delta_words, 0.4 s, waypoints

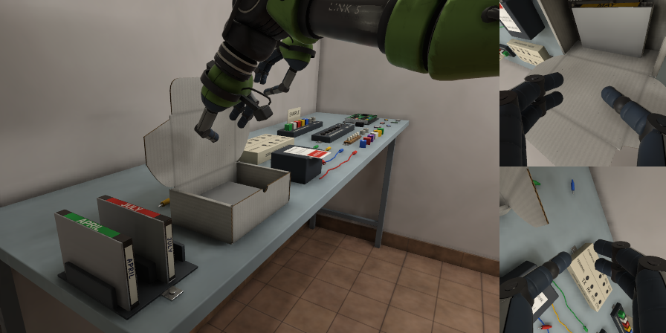R 40 53 869, -61 69 39, -39 -68 62, 24, tips 0 -21 146, 12 20 147, -12 20 147. L -43 114 606, -8 69 72, -72 46 -52, 41, tips 0 29 145, 12 -29 146, -12 -29 146. Camera 315, 0 30 95, 100 -1 0

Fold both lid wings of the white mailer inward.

R right 0 open 1t500500499i500501500m500501500 L left 24 up 24 near 17 tipaway 14 ccw 33 tipright 19 close 7t500495499i500504499m500504499
